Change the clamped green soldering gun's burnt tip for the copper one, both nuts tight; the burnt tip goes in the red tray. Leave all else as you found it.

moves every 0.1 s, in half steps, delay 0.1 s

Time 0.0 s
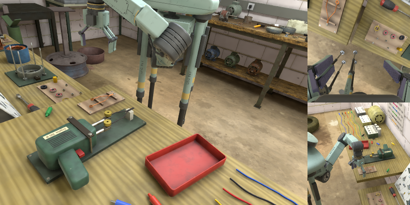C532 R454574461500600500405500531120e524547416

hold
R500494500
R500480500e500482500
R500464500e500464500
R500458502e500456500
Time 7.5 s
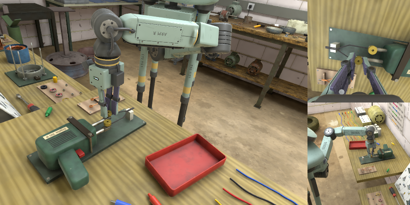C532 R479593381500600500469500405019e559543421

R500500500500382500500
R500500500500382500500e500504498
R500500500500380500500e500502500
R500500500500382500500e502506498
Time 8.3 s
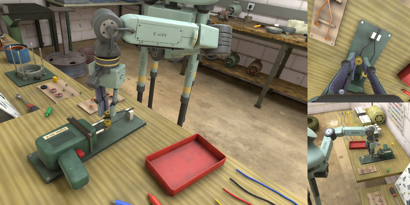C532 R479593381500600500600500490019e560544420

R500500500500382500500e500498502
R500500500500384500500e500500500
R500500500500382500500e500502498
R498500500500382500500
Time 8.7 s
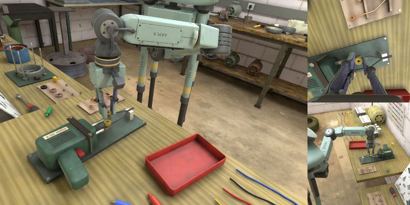C532 R479593381500600500570500571019e560544420

R498500500500386500500e497480508
R500500500500400500500e500500500
R500500500500416500500
R500500500500446500500e500496502
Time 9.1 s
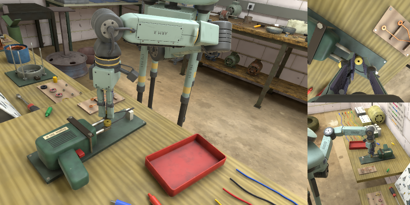C532 R479593381500600500498500600019e560541422

R500500500500474500510
R500500500500492500507
hold
hold
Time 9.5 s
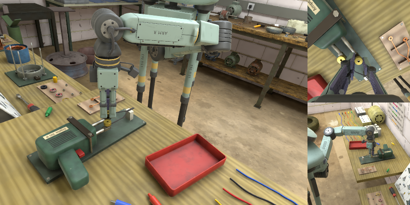C532 R479593381500600500479500598026e560541422

hold
hold
R500500500500534500500
R500500500500570500500
R498500500500596500500
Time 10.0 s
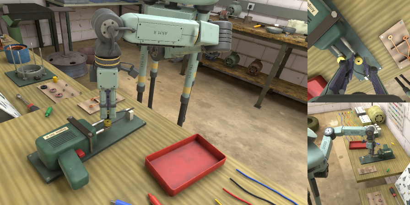C532 R479593381500600500497500600026e560543421

R500500500500610500500
R500500500500616500500
R502502498500616500500e499536486
R500500500500618500500
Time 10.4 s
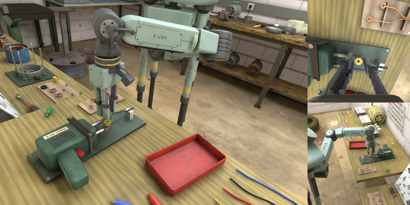C532 R479593381500600500572500570026e560550418

R500500500500616500500e498512494
R500500500498618500500e500498500
R500500500498620500500
R500500500500618500500e500496502
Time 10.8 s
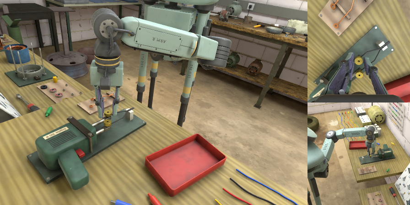C532 R479593381500600500599500488026e560553417

R500500498500618500500
R500500498500618500500e498508496
R500502500500618500500e498496500
R500500500500618500500
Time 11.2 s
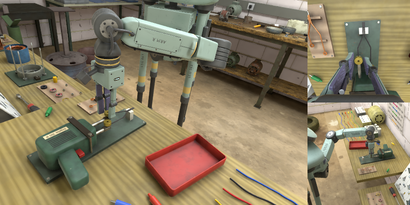C532 R479593381500600500554500416026e559552417

R500498500500620500500e500498500
R498500500500620500500e500494502
R500500500500618500500
R500500500500618500500e500496502
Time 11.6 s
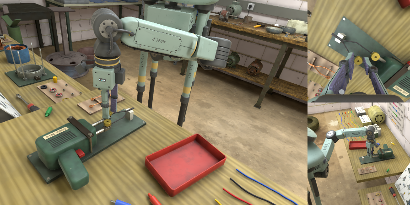C532 R479593381500600500467500406026e559553417

R500500500500618500500
R500500502500618500500e500498500
R498502500500616500500e500492502
R500500500500616500500
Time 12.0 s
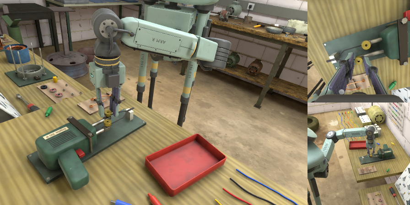C532 R479593381500600500406500466026e559552417

R500500500500618500500e500504500
R500500500500618500500e500496502
R500498500500616500500
R500500500500602500500
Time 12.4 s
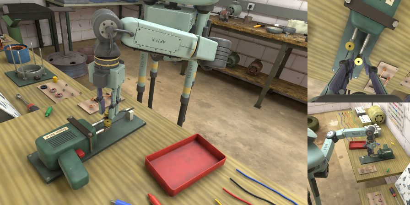C532 R479593381500600500415500553026e559553416

R500502500500582500486
R500500500500552500500
hold
R500500500500474500500
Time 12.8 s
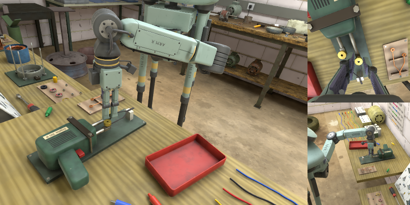C532 R479593381500600500452500588021e559556415

R500500500500434500500
R500500500500406500500
R500500500500390500500
R500500500500382500500e503464514
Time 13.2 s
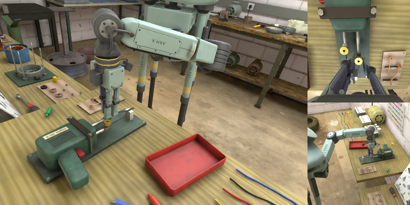C532 R479593381500600500414500551019e559552417

R500500500500382500500
R500500500500382500500
R500500500500382500500
R500500500500384500500e497478508
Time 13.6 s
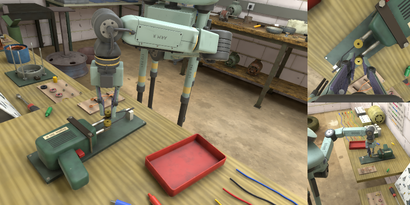C532 R479593381500600500407500464019e560545420

R500500500500382500500e498492502
R500500500500380500500e498500498
R500500500500380500500e498502498
R500500500502380500500
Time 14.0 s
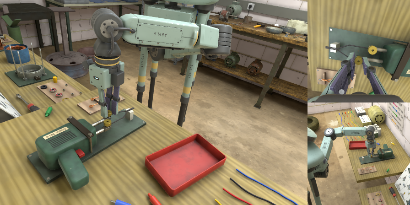C532 R479593381500600500468500405019e560544420

R500500500500380500500e498498500
R500500500500380500500e500504498
R500500500500384500500e500508496
R500500500500380500500
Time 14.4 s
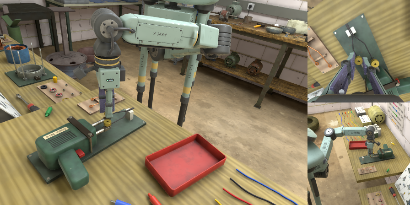C532 R479593381500600500555500416019e559544420

R500500500500382500500e500500500
R500500500500380500500e500500500
R500500500500384500500e500504498
R500500500500382500500e500500500
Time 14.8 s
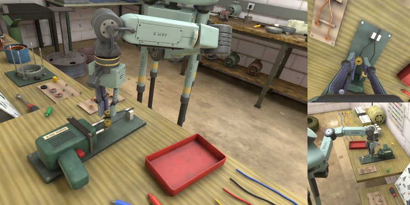C532 R479593381500600500599500490019e560543421

R500500500500380500500e500500500
R500500500500380500500e500498500
R500500500500380500500e500504498
R500500500500380500500e498502498
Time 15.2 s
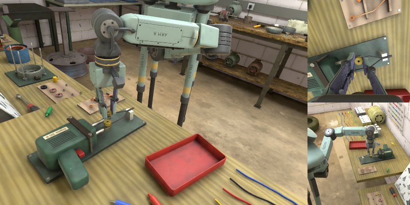C532 R479593381500600500570500571019e560543421

R500500500500384500500
R500500500500396500500
R500500500500414500500
R500500500500448498500
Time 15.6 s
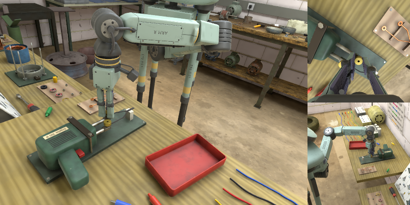C532 R479593381500600500497500600019e559539423

R500500500500474498510
R500500500500492500507
hold
hold
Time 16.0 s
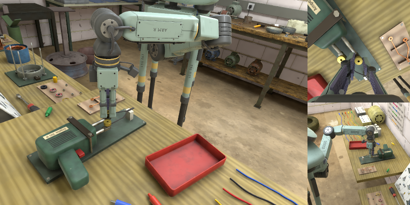C532 R479593381500600500478500598026e559538423

hold
hold
R500500500500534500500e501516492
R500500500500570500500
R500500500500596500500
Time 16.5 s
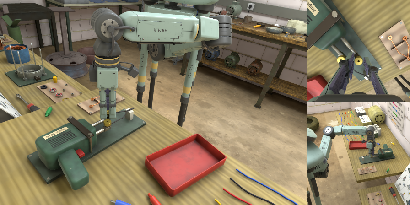C532 R479593381500600500496500600026e559541422

R500500500500610500500
R500500500500616500500
R500500498500620500500e501538484
R500500500500618500500
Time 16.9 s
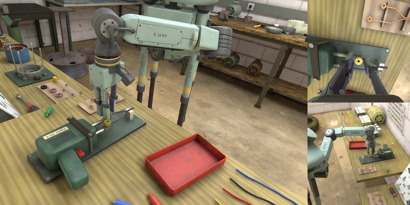C532 R479593381500600500571500570026e560548419

R500502500500616500500
R500502500500618500500
R500500500500620500500e498504498
R500500500498618500500
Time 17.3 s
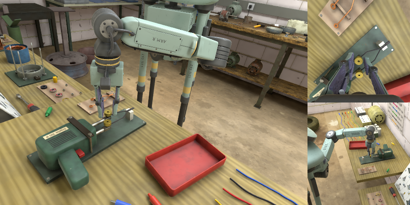C532 R479593381500600501599500489026e559552417

R500498500498618500500e500496502
R500500498500620500500e500494502
R500500498500618500500
R500500500500618500500e498496500
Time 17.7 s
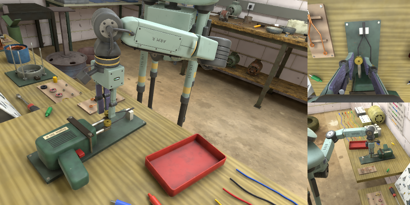C532 R479593381500600500554500416026e559553417

R500500500500620500500
R500498500500618500500e500498500
R498502500500618500500e500494502
R500500500500616500500
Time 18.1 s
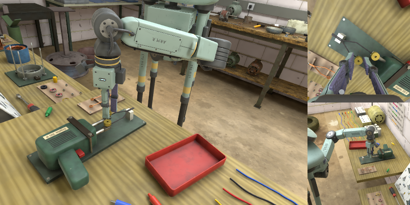C532 R479593381500600500467500406026e559552417

R500500500500618500500e500502500
R500500500500618500500e500494502
R500500502500618500500
R500500500500618500500e498496500
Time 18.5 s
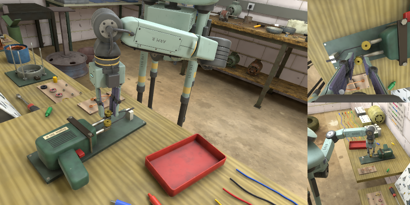C532 R479592381500600500406500466026e559553417

R500500500500618500500
R500498502500616500500
R500502500500616500500e497522492
R500502498500602500500e500494502
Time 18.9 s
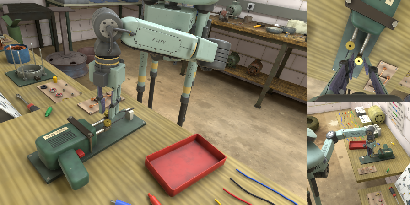C532 R479592381500600500414500552026e559555416

R500500500500584500486e502484506
R500498502500552500500
hold
R500500500500472500500
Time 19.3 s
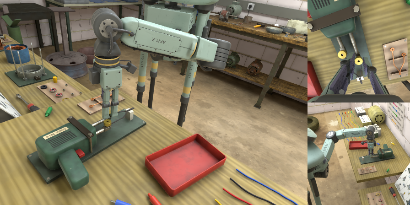C532 R479593381500600500452500587020e559554416

R500500500500428500500
R500500500500402500500
R500500500500390500500
R500500500500384500500
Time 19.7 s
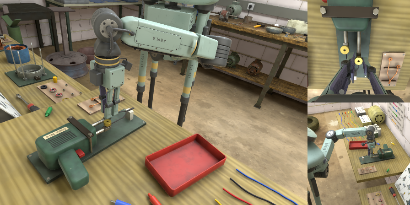C532 R479593381500600500413500549019e560549418

R500500498500380500500
R500500498500380500500
R500500498500380500500e496486504
R500500500500382500500
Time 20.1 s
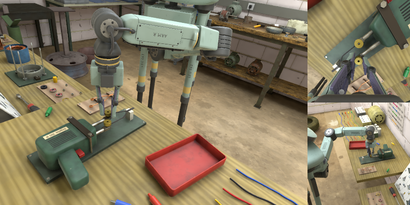C532 R479593381500600500408500462019e560544420

R500500500500382500500e500500500
R500500500500382500500
R500500498500380500500e498506496
R500500500500380500500
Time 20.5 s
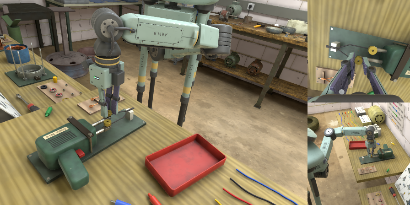C532 R479593381500600500471500404019e560543421

R500500500500382500500e498502498
R500500500500380500500e500504498
R500500500500380500500e500508496
R500500500500380500500e500500500
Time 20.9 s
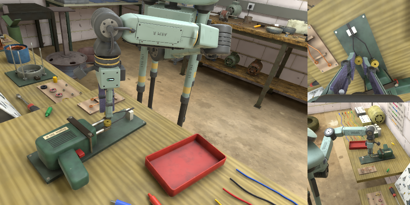C532 R479592381500600500556500417019e559544420

R500500500500380500500e500496502
R500500500500384500500e500500500
R500500500500380500500e500498502
R500500500500380500500e502502500
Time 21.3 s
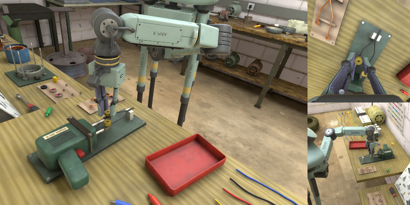C532 R479592381500600500600500493019e559543421

R500500500500384500500e502502500
R500498500500380500500e502504498
R500496500500380500500
R500496500500382500500e498498500
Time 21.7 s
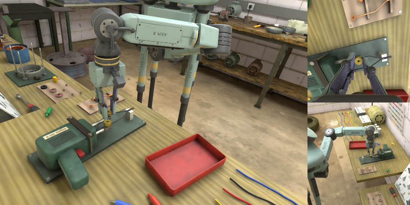C532 R479592381500600500568500573019e559543421

R500494500500382500500e500498502
R500492500500396500500
R500492500500410500500
R500492500500446500500
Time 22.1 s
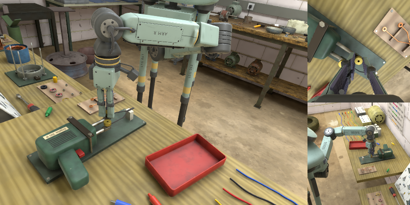C532 R479592381500600500492500600019e559540422

hold
hold
hold
R500496500
R500500500498500500510
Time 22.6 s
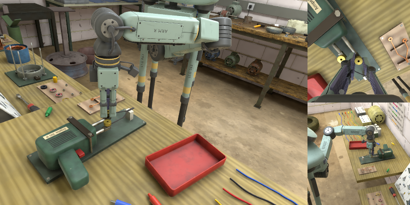C532 R479592381500600500477500597019e559539423

R500500500500500500507
R500502500
hold
R500502500500506500500
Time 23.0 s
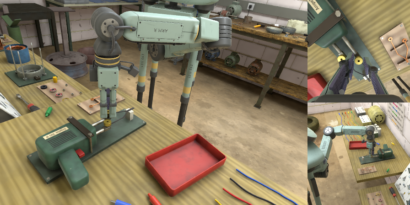C532 R479592381500600500477500597026e559539422

R500500500498534500500
R500500500500568500500
R500500500500596498500e501534484
R500500500500612500500
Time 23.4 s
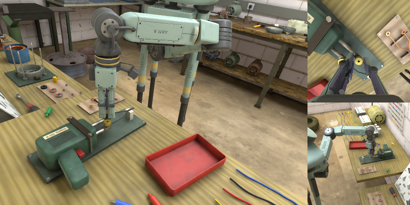C532 R479592381500600500512500599026e559543420

R502502500500616500500
R502500500500618500500
R500500500500618500500
R500500500500618500500
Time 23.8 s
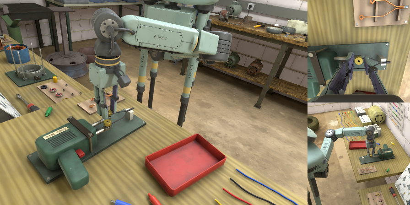C532 R479592381500600500584500554026e560550418

R500500500500620500500e500512496
R500500500498620500500e498502498
R500500500498620500500
R500500500500618500500e500496502
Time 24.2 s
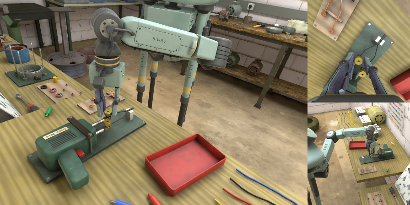C532 R479592381500600500595500468026e559553417

R500500500500620500500
R500498500500620500500e500494502
R498502498500616500500e498494500
R500500498500618500500
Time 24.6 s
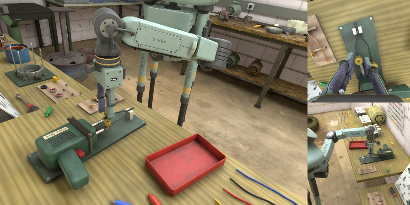C532 R479592381500600500534500406026e559552417

R500500500500618500500e500496502
R500500500500616500500
R500498500500618500500e500498500
R498502500500620500500e500494502
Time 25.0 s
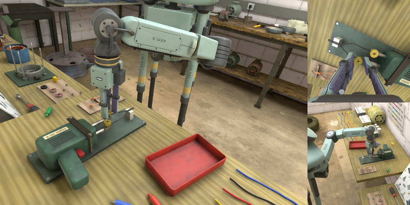C532 R479592381500600500449500414026e559552417

R500500500500620500500
R500500502500620500500e500506498
R500500500500620500500e502496502
R500500500500616500500
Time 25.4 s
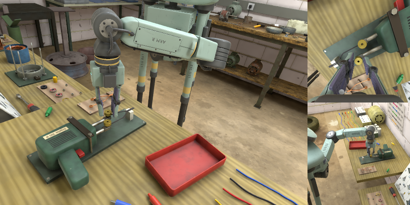C532 R479593381500600500401500487026e559552417

R500500500500618500500e500496502
R500500500500616500500
R500498502500604500500e498508496
R500500500500586500486
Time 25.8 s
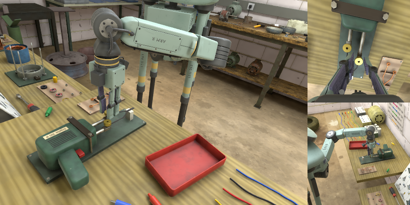C532 R479592381500600500426500568026e559553416

R500500500500552500500
hold
R500500500500470500500
R500500500500428500500
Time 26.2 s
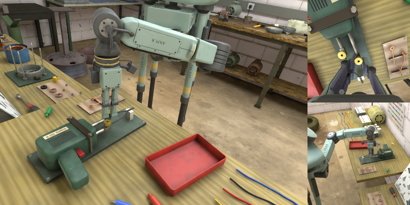C532 R479592381500600500449500586020e559554416

R500500500500402500492
R500500500500386500500
R500500500500382500500
R500500500500382500500
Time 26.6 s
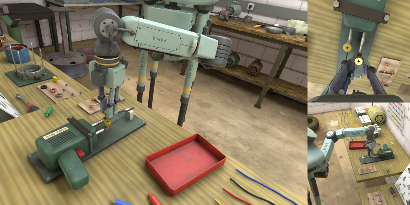C532 R479592381500600500404500528019e560549418

R500500500500380500500
R500500500500382500500
R500500500500382500500e496486504
R500500500500382500500
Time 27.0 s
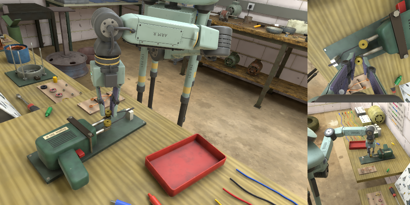C532 R479592381500600500418500443019e560543421

R500500500500380500500e498502498
R500500500500382500500
R498500498500384500500e498506496
R500500498500382500500
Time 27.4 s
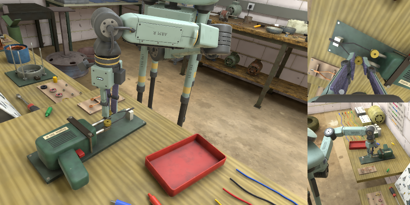C532 R479592381500600500494500400019e559543421

R500500498500382502500e500504498
R500500498500382500500e502504500
R500500498500380500500e500508496
R500500498500384500500e502500500
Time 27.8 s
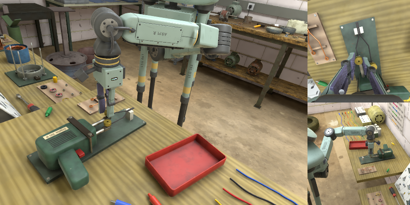C532 R479592381500600500574500432019e559543420

R500500498498380500500e502496502
R500500498498380500500e502498502
R500500498500380500500e500502500
R500500498500380500500e500502500
